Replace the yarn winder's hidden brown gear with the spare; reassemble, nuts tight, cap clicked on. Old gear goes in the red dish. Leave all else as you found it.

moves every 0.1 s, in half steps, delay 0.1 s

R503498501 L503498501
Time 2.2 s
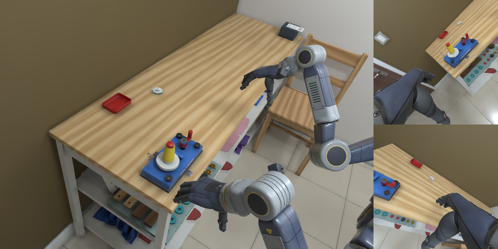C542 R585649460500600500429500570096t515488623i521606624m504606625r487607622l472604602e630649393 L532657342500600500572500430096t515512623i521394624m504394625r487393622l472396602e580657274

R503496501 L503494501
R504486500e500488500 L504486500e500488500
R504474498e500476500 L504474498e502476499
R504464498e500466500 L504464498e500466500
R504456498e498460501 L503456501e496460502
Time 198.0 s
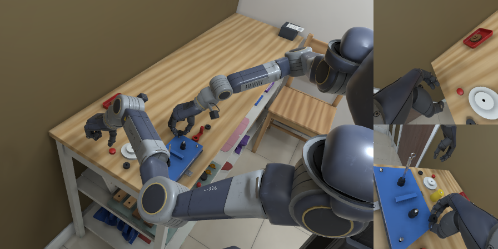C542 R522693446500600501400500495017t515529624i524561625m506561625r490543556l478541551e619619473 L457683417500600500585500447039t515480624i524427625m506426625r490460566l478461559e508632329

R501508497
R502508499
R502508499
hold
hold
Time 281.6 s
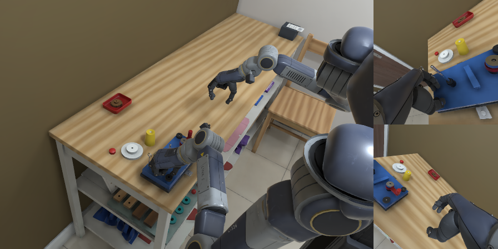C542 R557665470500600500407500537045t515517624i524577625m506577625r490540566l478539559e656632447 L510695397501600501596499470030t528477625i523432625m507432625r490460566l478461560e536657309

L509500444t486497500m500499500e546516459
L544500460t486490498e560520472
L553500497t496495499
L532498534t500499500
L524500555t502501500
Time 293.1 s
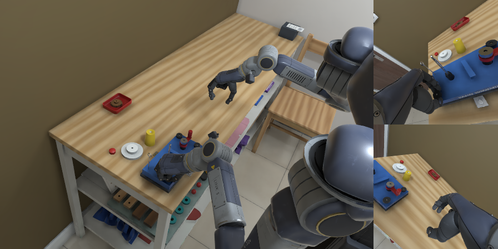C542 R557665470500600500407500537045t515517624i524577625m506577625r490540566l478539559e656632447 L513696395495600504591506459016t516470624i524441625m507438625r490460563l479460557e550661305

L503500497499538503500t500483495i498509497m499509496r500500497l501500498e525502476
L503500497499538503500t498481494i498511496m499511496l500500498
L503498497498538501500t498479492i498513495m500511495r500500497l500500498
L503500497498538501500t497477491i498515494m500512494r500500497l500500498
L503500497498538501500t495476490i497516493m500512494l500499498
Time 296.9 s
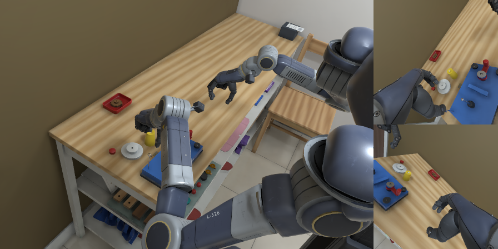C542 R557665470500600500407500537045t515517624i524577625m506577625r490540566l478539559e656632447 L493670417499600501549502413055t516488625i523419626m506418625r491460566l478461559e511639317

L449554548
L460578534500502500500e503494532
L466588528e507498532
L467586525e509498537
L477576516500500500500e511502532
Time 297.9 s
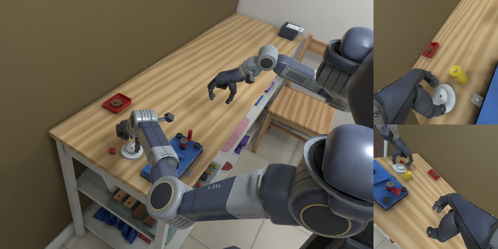C542 R557665470500600500407500537045t515517624i524577625m506577625r490540566l478539559e656632447 L479697430500600500547500412055t516488625i523419626m506418625r491460566l478461559e512636332

L501502497t500499500m500501500
L500510496t500493499i500504499m500504499
L498520494t499499500i500501500m500501500
L498522494501500502500t500490499i500505500m500505499r499500499l501500499
L498518496t500502500i500499500m500499500r499500500l501500500
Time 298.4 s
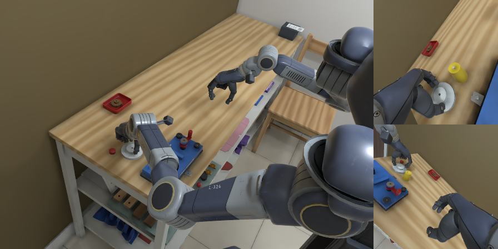C542 R557665470500600500407500537045t515517624i524577625m506577625r490540566l478539559e656632447 L479701430500600500547500412048t515484624i523421625m506421625r490460566l479461559e513637332

L501510497m500499500
Lr500500501
hold
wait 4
L500498496
hold
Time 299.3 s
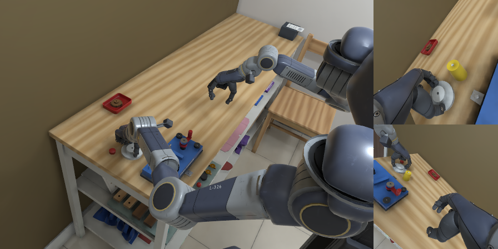C542 R557665470500600500407500537045t515517624i524577625m506577625r490540566l478539559e656632447 L479702430500600500547500412051t515486624i523420625m506420625r490460566l479461559e514637332

hold
hold
Lt500494500i500505500m500505500
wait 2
Lt500496500i500504500m500505500
Lt500497500i500504500
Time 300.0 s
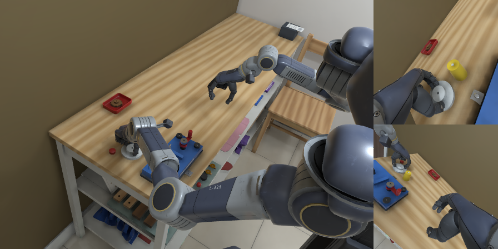C542 R557665470500600500407500537045t515517624i524577625m506577625r490540566l478539559e656632447 L479702430500600500547500412041t515480624i523425625m506425625r490460566l479461559e514637332

Lt500497500i500504500m500504500
Lt500501500i500499500m500504500
Lm500505500
Lt500496500i500502500m500501500
Lt501486497i500507499m500503498r500499498l500500499
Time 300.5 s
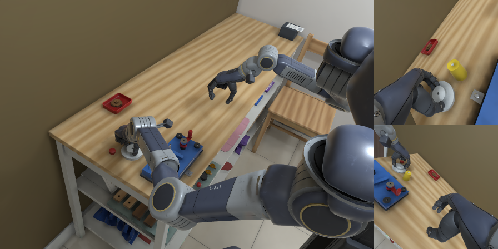C542 R557665470500600500407500537045t515517624i524577625m506577625r490540566l478539559e656632447 L478702430500600500547500412038t515481625i524426625m506430625r490460566l479461559e514637332

Lt501478495i499511498m500506497r500500497l500500497
Lt501478494i499510498m500509497
L501486497i499512498m500511497r500500497
L505464496r500500497l501499498
L513440490500502500500l501499498
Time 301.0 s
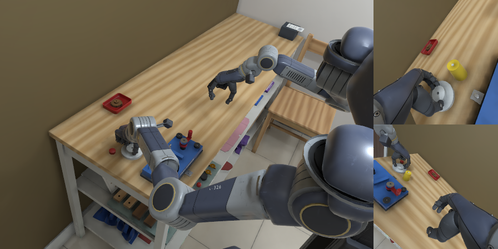C542 R557665470500600500407500537045t515517624i524577625m506577625r490540566l478539559e656632447 L479701429500600500547500412034t515477624i524428625m507429625r490460562l479461556e513637331

L529424481t502479495r500500497l501499498
L541416474500504500500l500500498e487496464
L548412471e485494465
L550408470500504500500i498511497r500499497l500500498e486492473
L550410470499504498500e487490479
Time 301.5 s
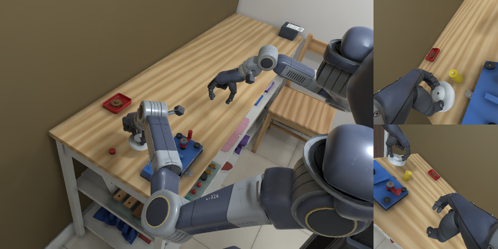C542 R557665470500600500407500537045t515517624i524577625m506577625r490540566l478539559e656632447 L488679424499600500545501411034t515478624i525428626m507430625r490460559l479460553e510637322

L558420467499506498500
L570438459500506500500t503478495r500499499l500499499
L574464455500506500500
L572486459499506498500
L554506468r499498499e514516481
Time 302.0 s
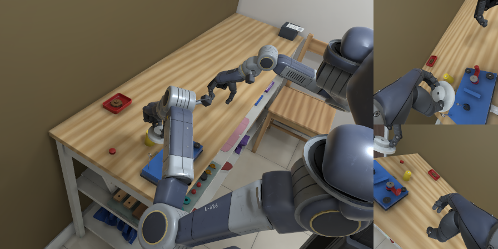C542 R557665470500600500407500537045t515517624i524577625m506577625r490540566l478539559e656632447 L506662414499600501540501409034t516478624i524429625m507430625r490459556l478459551e511640315

L530522483497502499500
L510522493
hold
L501502497
hold
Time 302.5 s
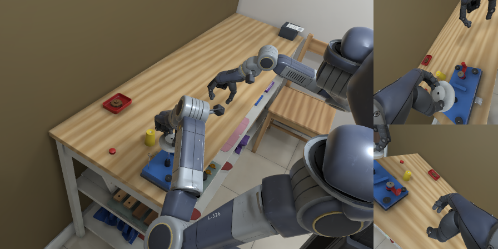C542 R557665470500600500407500537045t515517624i524577625m506577625r490540566l478539559e656632447 L511666411500600500539500408034t516478625i524428625m507430625r490457556l478458551e513642313

hold
L501500497
L499502498501500502500
L499506498
L499508498
L501508497
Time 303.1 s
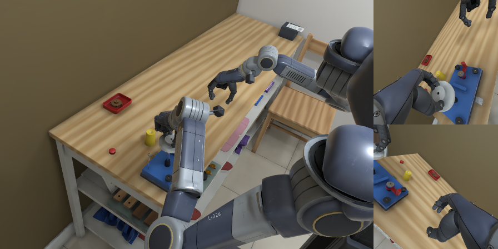C542 R557665470500600500407500537045t515517624i524577625m506577625r490540566l478539559e656632447 L511667411499600500539500408034t516478625i524428625m507430625r490457556l478458551e514642313

L501508497
L501508497
L501508497
L501508497
L501510497
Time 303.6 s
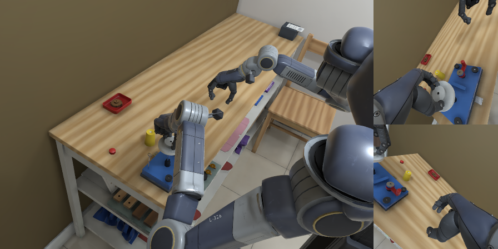C542 R557665470500600500407500537045t515517624i524577625m506577625r490540566l478539559e656632447 L511670411499600500539500408034t516478625i524428625m507430625r490457556l478458551e515643312

L501510497
L501508497
L501508497
L501508497
L501508497
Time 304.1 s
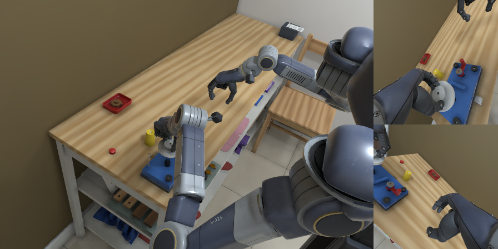C542 R557665470500600500407500537045t515517624i524577625m506577625r490540566l478539559e656632447 L511673411499600500539500408034t516478625i524428625m507430625r490457556l478458551e516645311

L501508497
L501508497
L501510497
L501510497
L501508497
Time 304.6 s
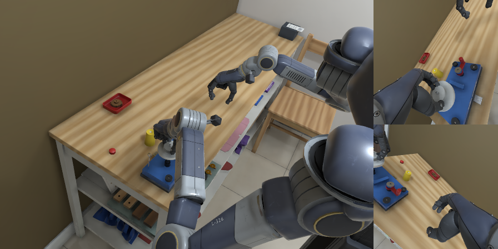C542 R557665470500600500407500537045t515517624i524577625m506577625r490540566l478539559e656632447 L511676411499600500539500408034t516478625i524428625m507430625r490457556l478458551e518646311

L502508499
L502508499
L501508497
L501510497
L501510497
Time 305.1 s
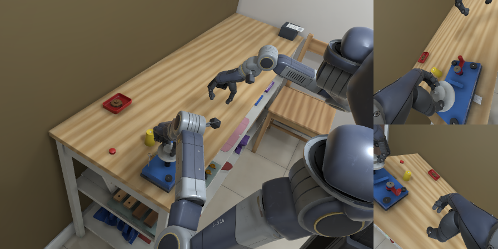C542 R557665470500600500407500537045t515517624i524577625m506577625r490540566l478539559e656632447 L511679411499600500539500408034t516478625i524428625m507430625r490457556l478458551e519647310

L501508497
L501508497
L501508497
L501508497e498498496
L501508497
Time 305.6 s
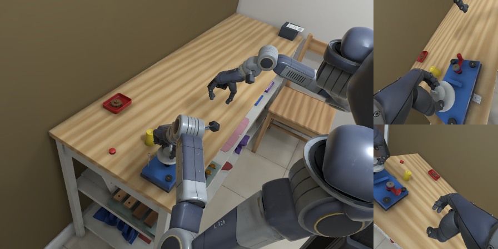C542 R557665470500600500407500537045t515517624i524577625m506577625r490540566l478539559e656632447 L511682411499600500539500408034t516478625i524428625m507430625r490457556l478458551e520647310

L501510497
L501510497
L501508497
L501508497
L501508497
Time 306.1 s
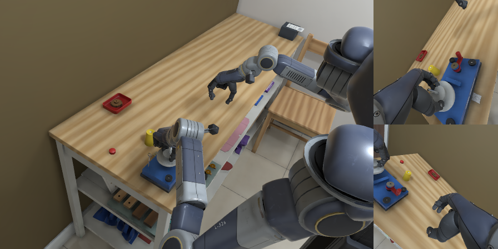C542 R557665470500600500407500537045t515517624i524577625m506577625r490540566l478539559e656632447 L511685411499600500539500408034t516478625i524428625m507430625r490457556l478458551e521648309

L501508497
L502508499
L503506501
L503504501500492500500
L499500498502478499500
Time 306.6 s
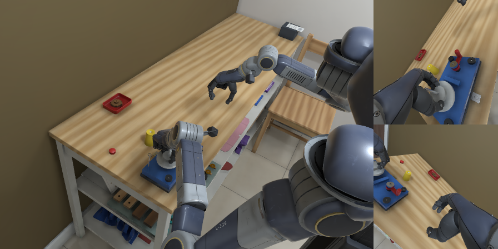C542 R557665470500600500407500537045t515517624i524577625m506577625r490540566l478539559e656632447 L511687411499600500540500408034t515478625i524429625m507430625r490457556l478458551e522649310

L498500496503468501500
L499500494501464502500
L502500495
L506500498500510500500e491496495
L506500499500530500500e479488487
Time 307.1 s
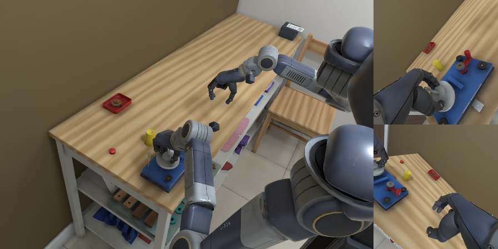C542 R557665470500600500407500537045t515517624i524577625m506577625r490540566l478539559e656632447 L511687411498600500559501419034t516478625i524429625m507430625r490457556l478458551e525651311

L503500501500536500500
L501500502500538500500
L498500501500536500500
L497500497500536500500
L498500494500536500500
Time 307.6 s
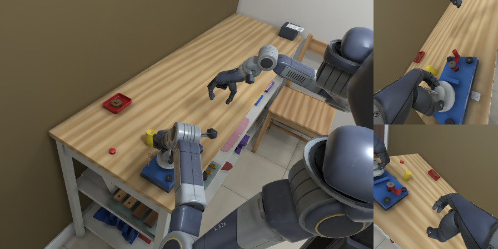C542 R557665470500600500407500537045t515517624i524577625m506577625r490540566l478539559e656632447 L511687411499600500528501404034t516478625i524429625m507431625r490457556l478458551e518646308

L501500493
L505500496500490500500
L506500499500470500500
L505500502502464499500e520516511
L503500501502470499500
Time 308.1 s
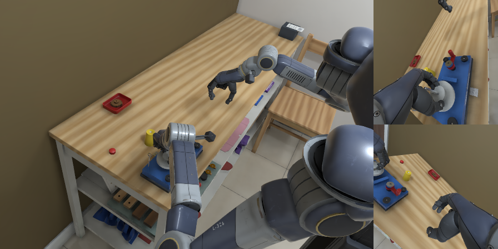C542 R557665470500600500407500537045t515517624i524577625m506577625r490540566l478539559e656632447 L511687411498600500529501404034t515478625i524429625m507430625r490457556l478458551e520648308

L501502497
L501506497500496500500
L501506497
L501504497
L501504497
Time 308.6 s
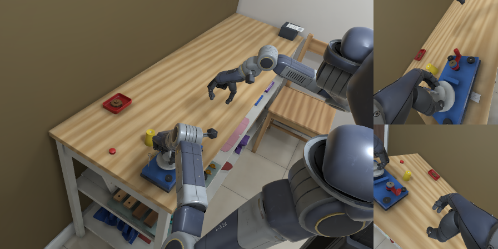C542 R557665470500600500407500537045t515517624i524577625m506577625r490540566l478539559e656632447 L511688411499600500539501408034t516478625i524429625m507430625r490457556l478458551e522649309

L501504497
hold
hold
hold
Lt501489497i499505499m499505498
Lt499500500i500501500m500501500
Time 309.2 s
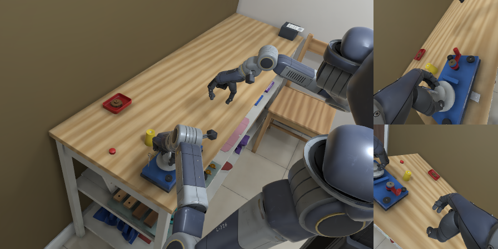C542 R557665470500600500407500537045t515517624i524577625m506577625r490540566l478539559e656632447 L511689411499600500539501408034t516478625i524428625m507430625r490457556l478458551e522649308

Lt500501500i500499500m500499500
Lt500502500i500497500m501497500
Lt500503500i500496500m500496500
Lt500508500i500492500m500491500r500501502l500501502
Lt500506500i500494500r501503503l500501504
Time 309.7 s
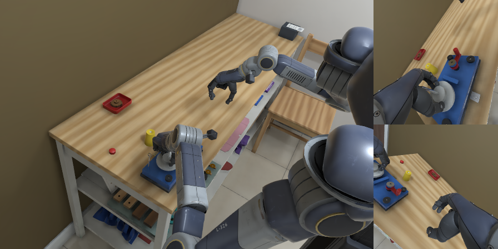C542 R557665470500600500407500537045t515517624i524577625m506577625r490540566l478539559e656632447 L511689411499600500539501408044t515483625i524423625m507425625r490457556l478459552e522649309

Li500497500r500501505l500501503
Lr500501503l501501505
Lr500499505
L499486498r500501505l501501504
L500464500l500500502
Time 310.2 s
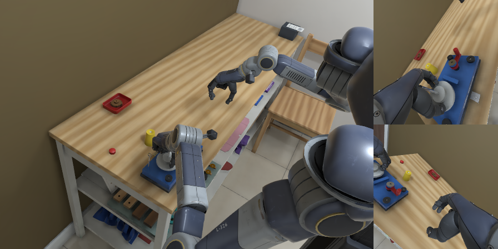C542 R557665470500600500407500537045t515517624i524577625m506577625r490540566l478539559e656632447 L511688411499600500539501408052t515487625i524420625m507420625r490459564l479461558e522649309

L498438505r500500502l500500501
L495418513r500500501
L488416523500498500500e454458539
L483424531500496500500e455452547
L475452548500496500500
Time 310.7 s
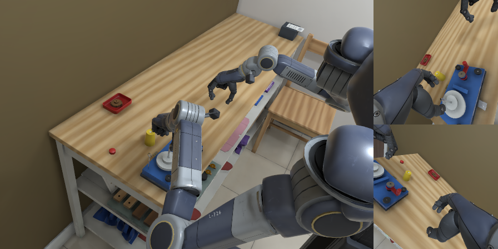C542 R557665470500600500407500537045t515517624i524577625m506577625r490540566l478539559e656632447 L508668416499600500540501408052t515487625i524420625m507420625r490460566l478461559e512640317

L467492564499494498500
L464528570499494498500
L466552569502494499500
L467564564
L467564560503496501500
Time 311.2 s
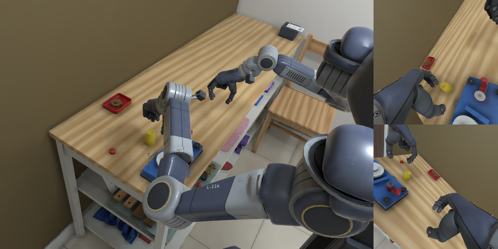C542 R557665470500600500407500537045t515517624i524577625m506577625r490540566l478539559e656632447 L499676436501600499545499410053t515487625i524420625m507420625r490460566l478461559e511634334

L471560549501494502500
L479554533501496502500
L490538517
L497518503
hold
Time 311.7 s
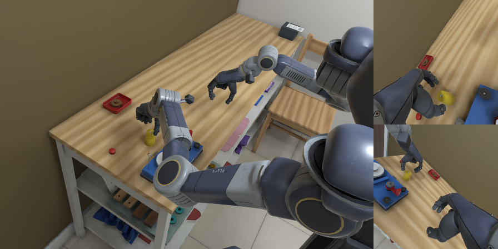C542 R557665470500600500407500537045t515517624i524577625m506577625r490540566l478539559e656632447 L494688445500600499547499412053t515487625i524420625m507420625r490460566l478461559e515632343

hold
hold
L501514497t500497500i500501500m500502500e499498503
L500528496t500490499i499505500m500505499r500500499l501500499
L500532496t500496500i500502500m500502500r500500501l501500500
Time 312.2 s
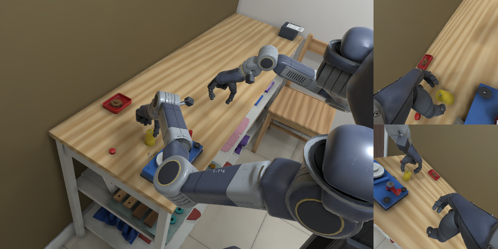C542 R557665470500600500407500537045t515517624i524577625m506577625r490540566l478539559e656632447 L494691444500600500547500412048t515484624i524422625m507422625r490460566l479461559e515633343

L500532496t500501500i500499500
L500530496i500498500m500498500r500500501
L500526496
L500514496
hold
